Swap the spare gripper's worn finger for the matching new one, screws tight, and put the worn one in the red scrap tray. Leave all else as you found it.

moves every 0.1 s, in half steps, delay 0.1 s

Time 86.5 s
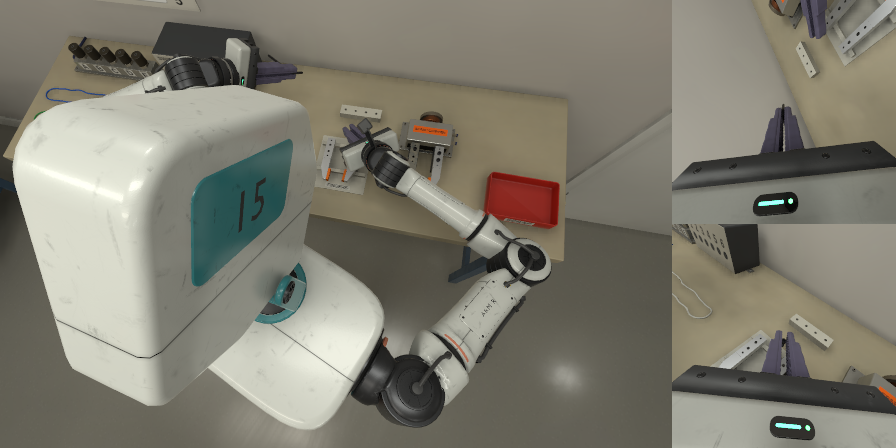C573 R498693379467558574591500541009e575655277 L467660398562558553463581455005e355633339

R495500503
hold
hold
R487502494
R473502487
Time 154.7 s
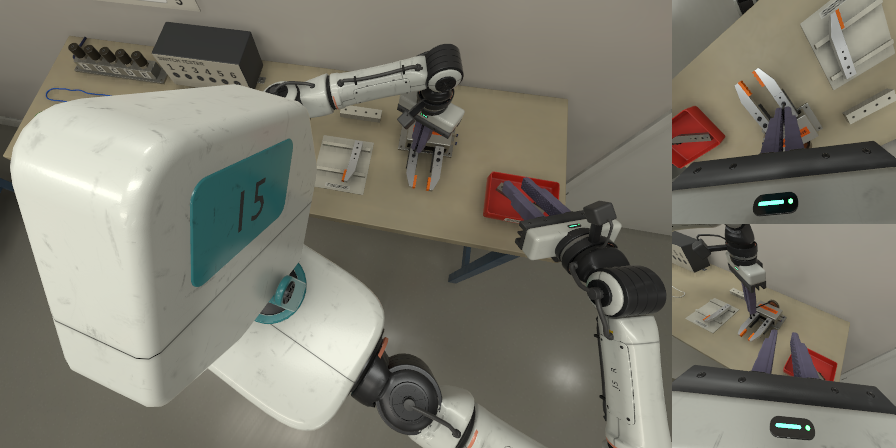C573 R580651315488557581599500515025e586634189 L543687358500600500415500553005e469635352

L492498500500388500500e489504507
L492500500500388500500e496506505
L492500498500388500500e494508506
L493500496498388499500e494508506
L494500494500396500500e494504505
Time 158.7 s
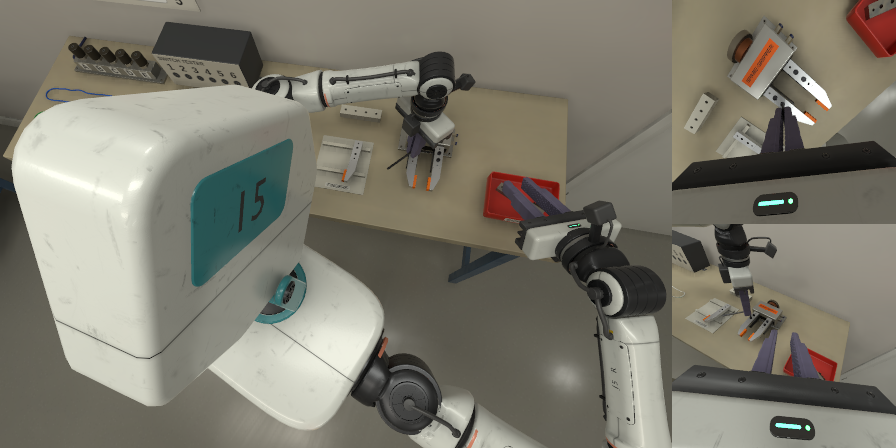C573 R580651315488557581599500515025e586634189 L540687355500600500564500423005e466633355

L509500497498388499500
L509500499500388500500
L508500500500388500500e511498493
L508500502500388500500e511494493
L507498504500388500500e511498493
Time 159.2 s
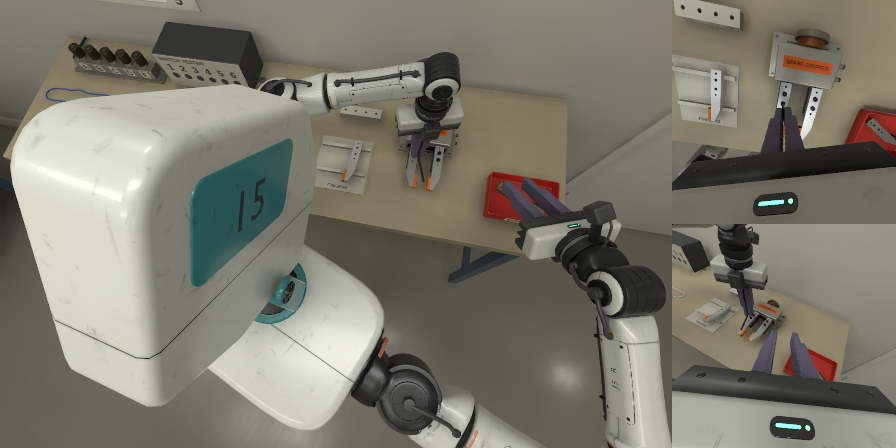C573 R580651315488557581599500515025e586634189 L542688354500600500598500520005e468633354

L506500506500388500500e504500495
L505502506500390500500e506502495
L504500508500390500500
L502500507500388500500
L500500508500388500500e503498499
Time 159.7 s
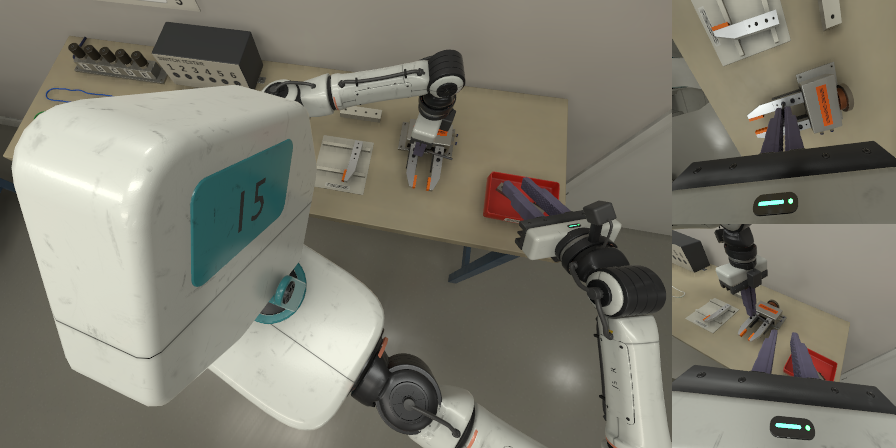C573 R580651315488557581599500515025e586634189 L544687356500600500529500596005e470633352

L500500508498388499500e497496501
L498498508498388499500
L494500506500388500500
L494502506500388500500
L492500504500388500500
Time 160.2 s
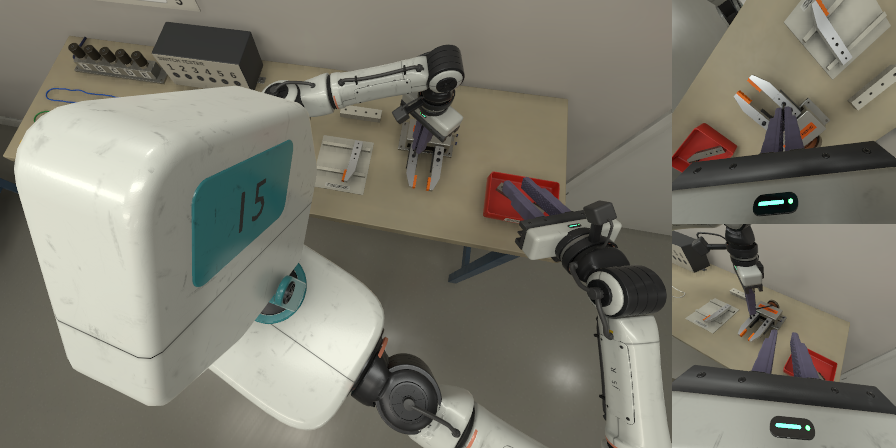C573 R580651315488557581599500515025e587634189 L543687358500600500429500570005e469634352

L491500503500388500500e491500508
L491500501500388500500
L492500500500388500500
L492500498498388499500
L493500496498388499500e492504506
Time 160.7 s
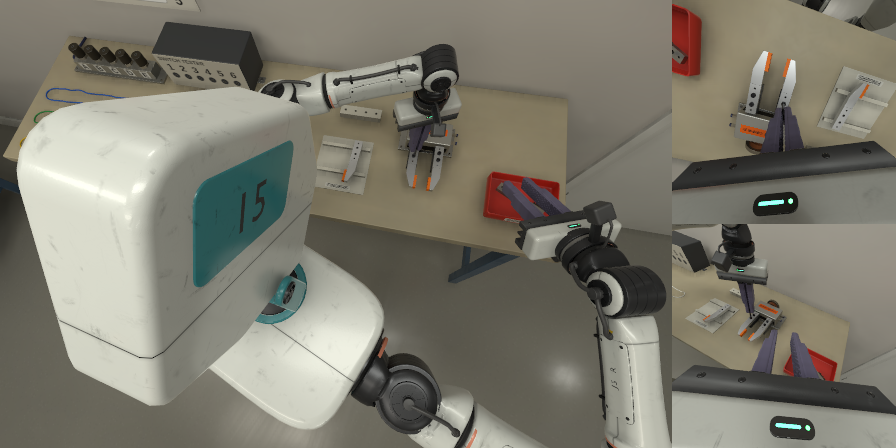C573 R580651315488557581599500515025e587635189 L541687358500600500405500470005e467635354

L494502494500396500500
L497508495500436500500
L500514500500488500500
L503510503500546500500
L505508506500592500500
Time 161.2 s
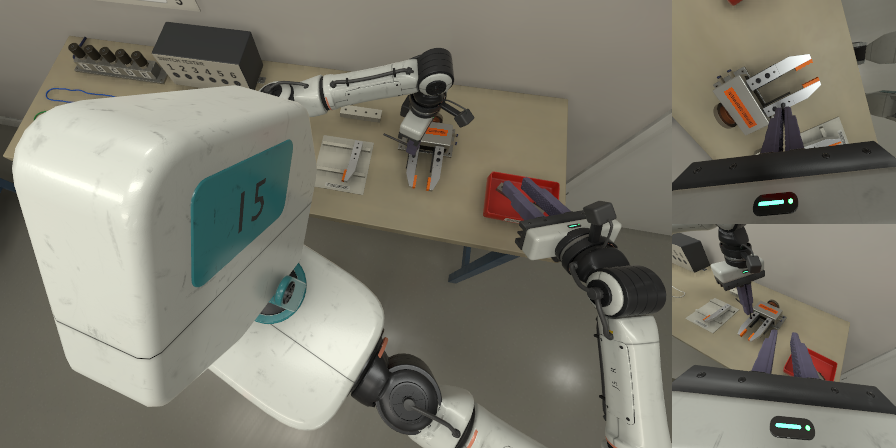C573 R580651315488557581599500515025e586634189 L540688357500600500446500416005e466637355

L506508506502614501500
Re500502500 L509508505502618501500e508490494
L510508503502616501500e508492494
L510508501502616501500e509498492
L511508499500618500500e509498492
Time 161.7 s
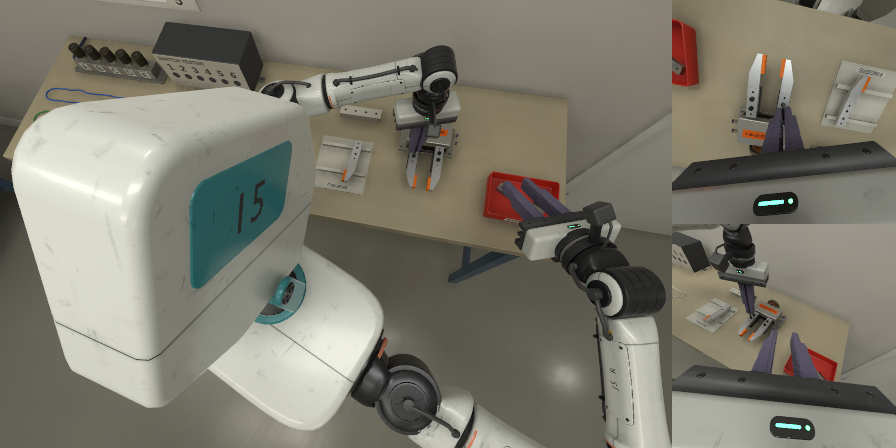C573 R580651315488557581599500514025e586634189 L541688358500600500400500501005e468635354

L508506494500618500500e508494494
L507502492500616500500e504494495
L505502491500616500500e506498495
L503502490500616500500e503496499
L501502490500614500500
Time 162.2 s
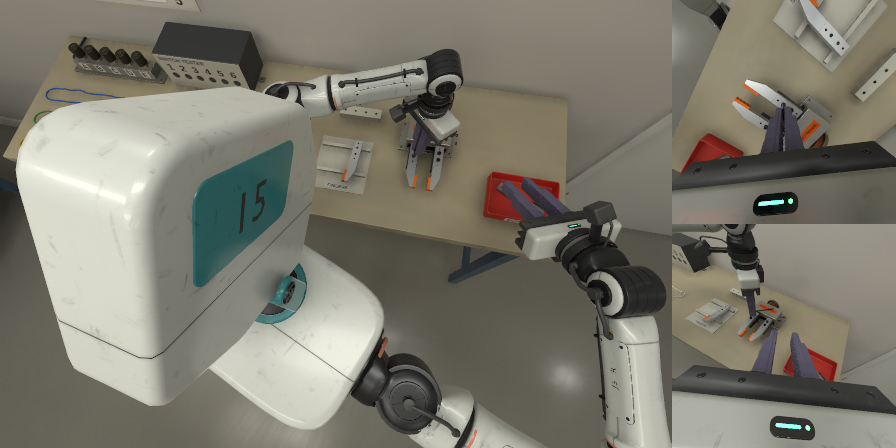C573 R580651315488557581599500515025e587635189 L544689357500600500457500590005e470634352

L499502489500614500500
L499502491500614500500
L496502492498614499500
L494502492498616499500e494496506
L494502494500616500500
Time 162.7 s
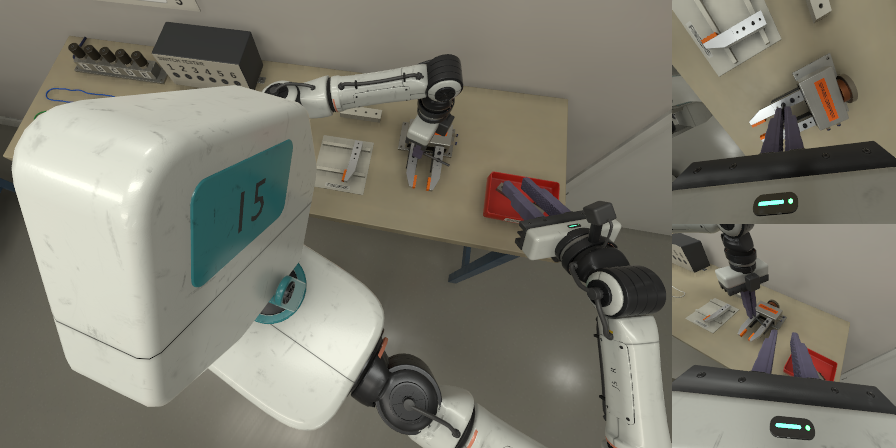C573 R580651315488557581599500515025e586634189 L543689355500600500562500579005e469634353

L493502496500614500500
L492502498500614500500
L492502500500614500500
L493502502500614500500e492498506
L492502504500616500500
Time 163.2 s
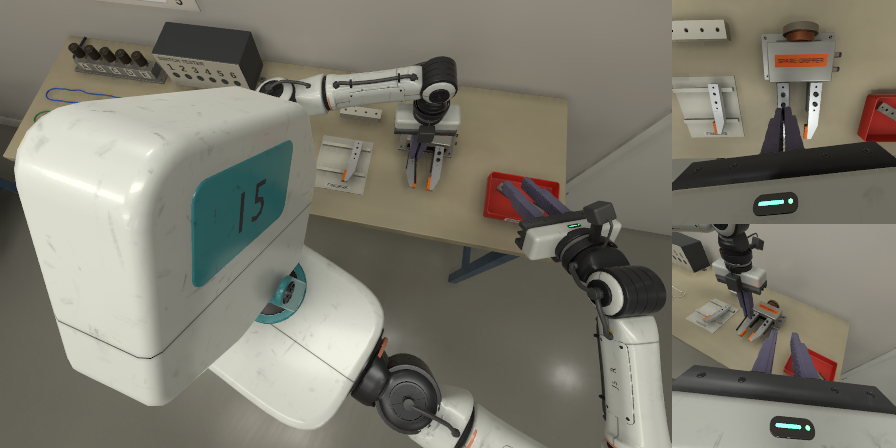C573 R580651315488557581599500515025e586634189 L541689354500600500598500479005e467634355

L494502506500616500500
L496502507500606500500e494496505
L499502504500566500500
hold
hold
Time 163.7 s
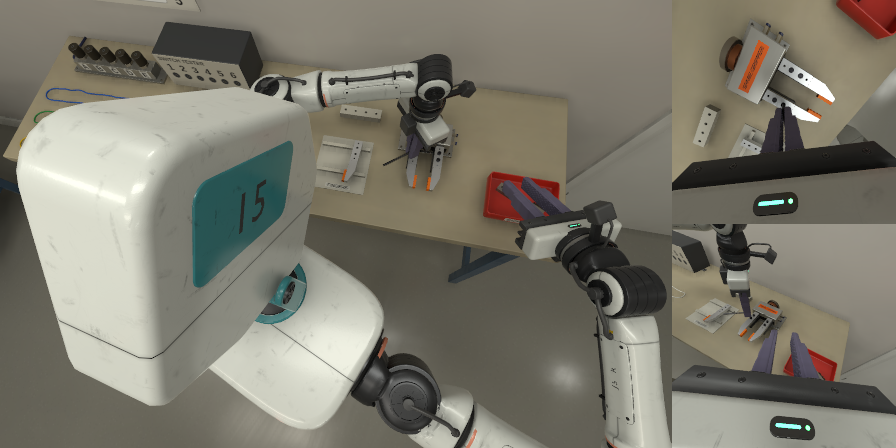C573 R580650315488557581599500515025e587635189 L539690355500600500539500408005e465633356

hold
L501494498500484500500
L503486497500464500500
L504486495500432500500
L504496495500402500500
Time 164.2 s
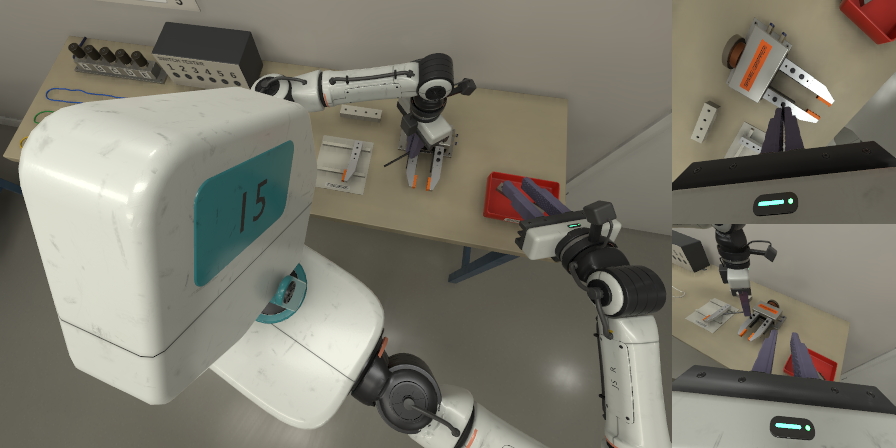C573 R580651315488557581599500515025e587635189 L540688355500600500550500414005e465633355

L506500495500390500500e506498495
L508500496500388500500
L509500499500388500500
L508500500500388500500e506498494
L510500503500388500500e509494492
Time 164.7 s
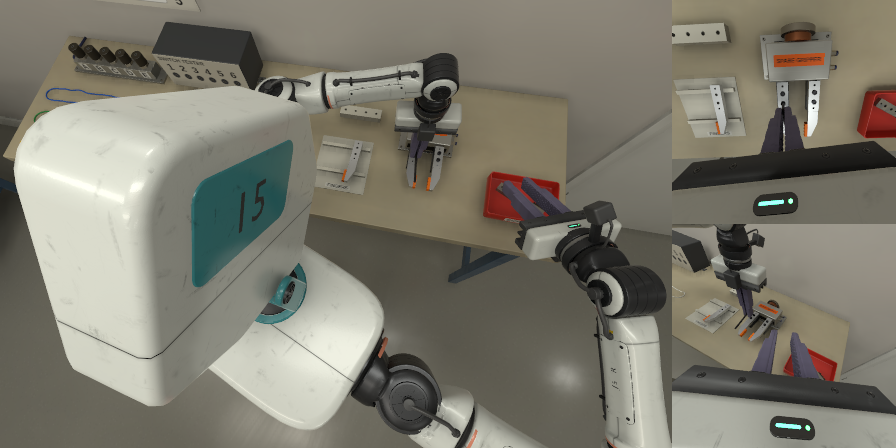C573 R580651315488557581599500515025e586634189 L541688354500600500600500498005e467633354

L507500504500388500500e511498493
L506500506500388500500e506504494
L506500506500388500500e504498495
L504500508500388500500
L502500507500390500500
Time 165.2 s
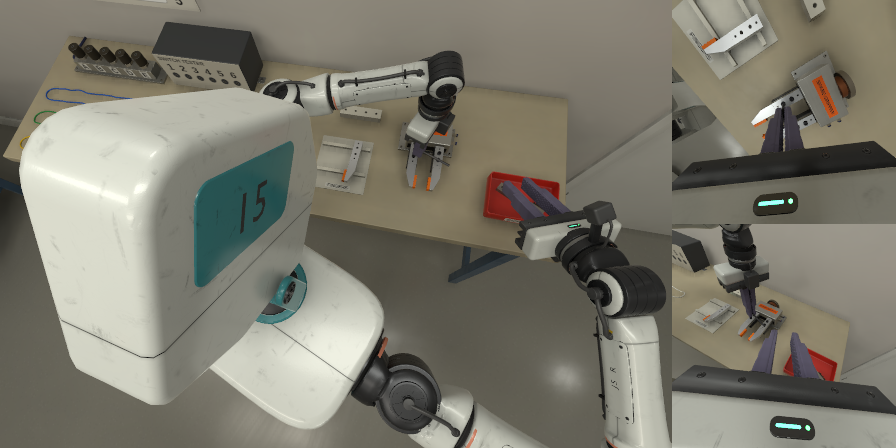C573 R580650315488557581599500515025e587634189 L544688355500600500548500588005e469632352

L500500508500388500500
L499500510500388500500
L498500508500388500500e497498501
L494500506500388500500
L492498506500388500500
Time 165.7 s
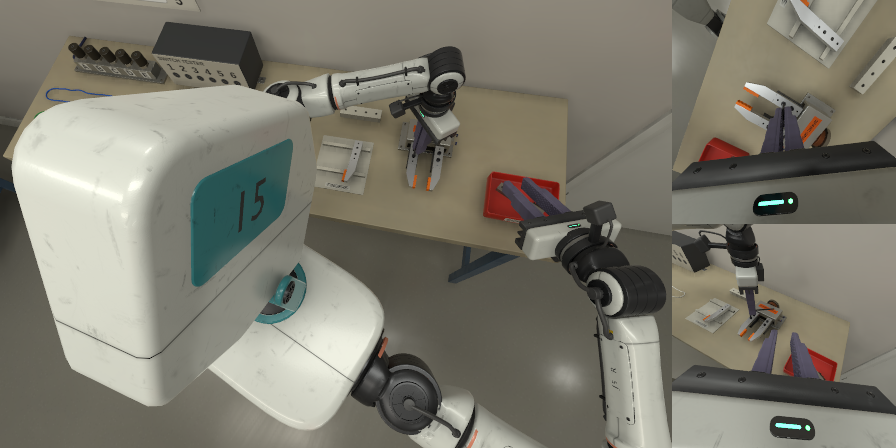C573 R580651315488557581599500515025e586634189 L544688357500600500445500584005e470633352

L492500504499388497500
L493500502499388497500
Re500502500 L491500501500388500500e492500506
L492500500499388502500e497498503
L492500498500388500500e496504505
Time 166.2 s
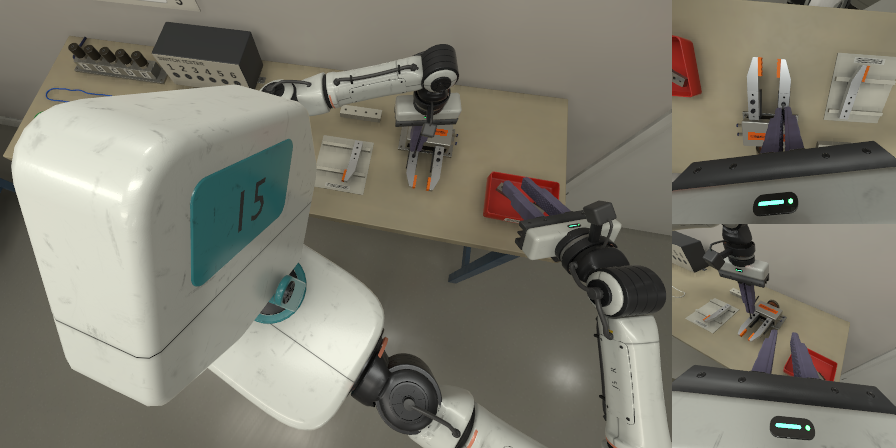C573 R580651315488557581599500515025e586634189 L541688358500600500400500491005e467634354

L493500496500390500500e492504506
L494502494500398500500
L495508496500436500500
L500514500500486500500
L503510503498546499500
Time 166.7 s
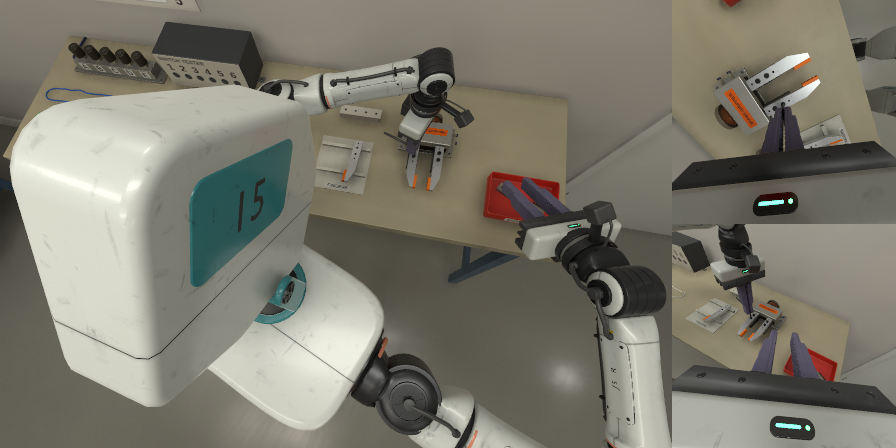C573 R580651315488557581599500515025e586634189 L539688357500600500447500415005e466636355

L505504504500592500500
L507502504500610500500
L510502503500614500500
Re500502500 L510502501500616500500e506490495
L509502499501616498500e505488497
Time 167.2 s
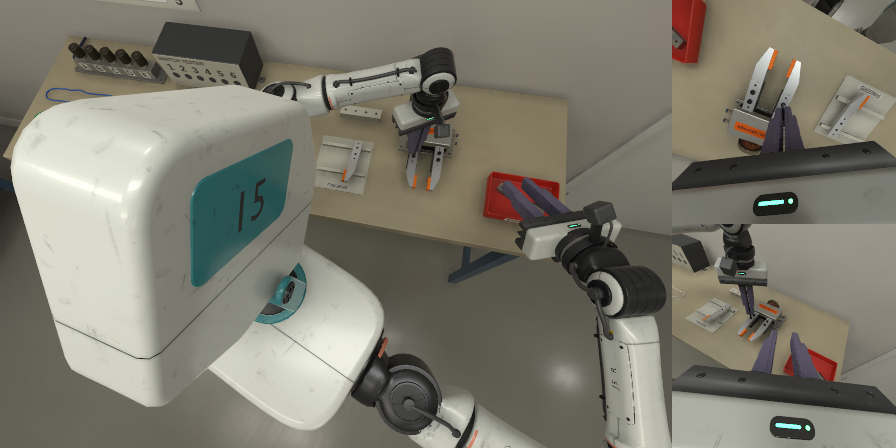C573 R580651315488557581599500514025e586634189 L541690359500600500402500479005e467636354

L509502497500614500500
L508502494500614500500
L506502494500616500500
L505502491500616500500
L503502490500614500500e503492499
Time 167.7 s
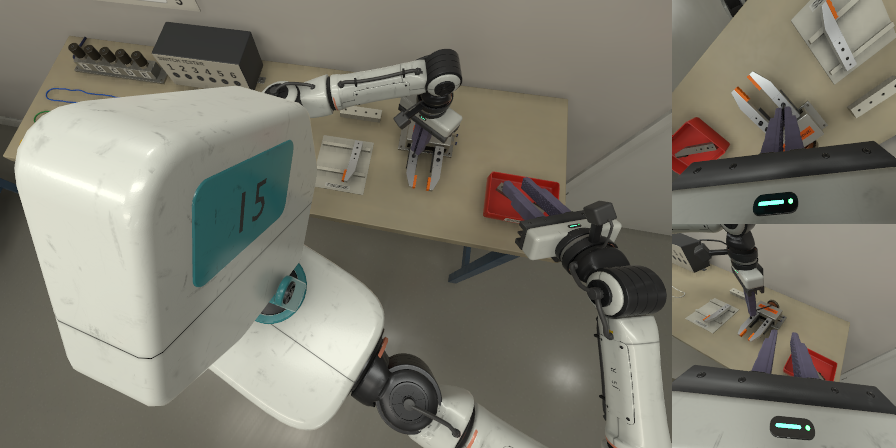C573 R580651315488557581599500514025e586634189 L543690358500600500438500579005e469634352

L501502490500614500500
L499502489500614500500
L499502491499616502500
L496502492497616501500
L494502492498614499500e491494508
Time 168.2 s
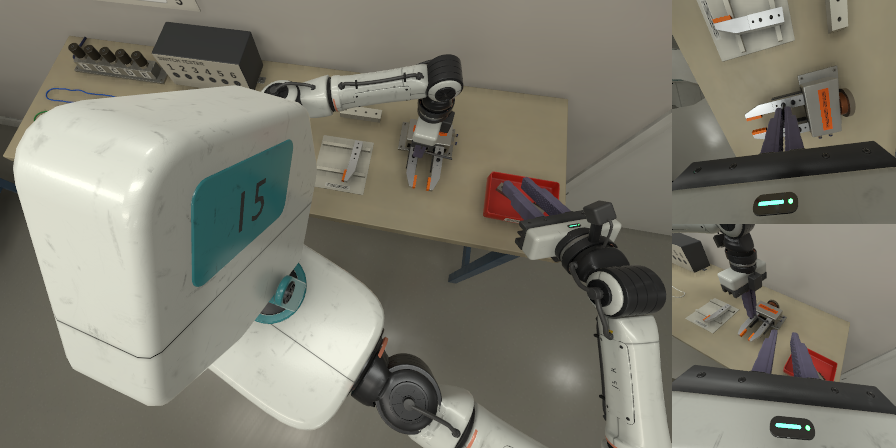C573 R580651315488557581599500515025e586634189 L544690355500600501543499590005e469634352

L494502494500614500500e489496507
L493502496500614500500e489500507
L492502498499614502500
L492502500500616500500
L491502501500616500500
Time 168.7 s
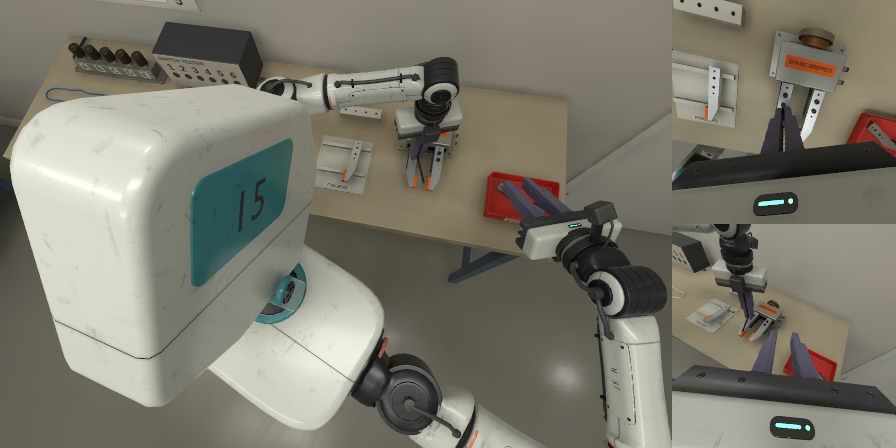C573 R580650315488557581599500515025e586634189 L541690354500600500600500502005e467633354

L492502504498614499500
L494502506497614501500
L496502507500608500500e497496503
L499502504500566500500e497494501
hold
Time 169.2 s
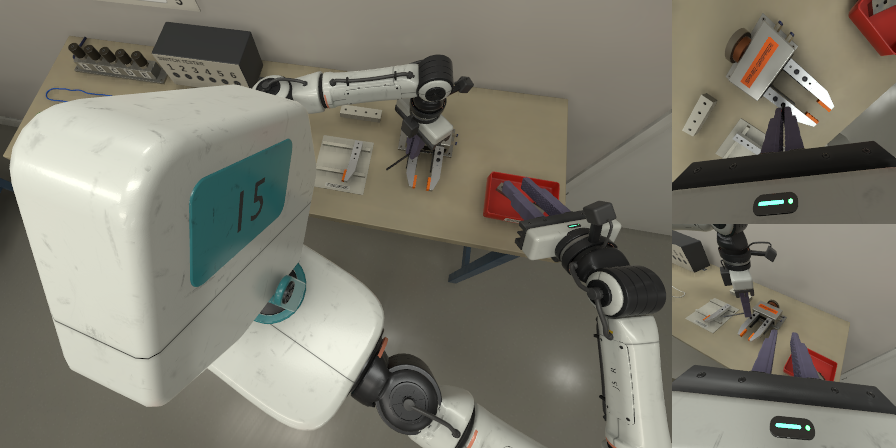C573 R580651315488557581599500515025e586634189 L539690355500600500547500412005e465633356

L500500500500502500500
hold
hold
L501492498500484500500
L503486497500464500500
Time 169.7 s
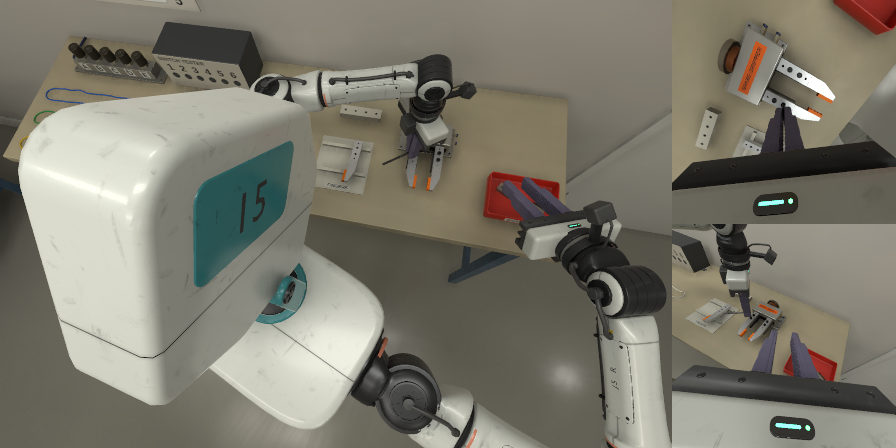C573 R580651315488557581599500515025e587635189 L539690355500600500539500408005e465633356

L504488495500432500500
L506496495500402500500
L508500496500392500500e508496494
L508500496500390500500
L507500498500388500500
